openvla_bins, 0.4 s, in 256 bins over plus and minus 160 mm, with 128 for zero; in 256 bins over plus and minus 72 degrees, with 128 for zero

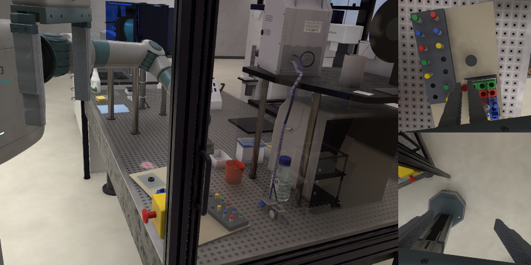R -207 -44 521, -7 94 34, -14 33 -93, 128. L -18 193 1298, -6 94 34, -82 15 -55, 12. Base. Camera 1597, 7 -94 -34

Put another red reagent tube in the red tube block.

128 128 128 128 128 128 255 97 132 138 128 128 128 1 128 128 128
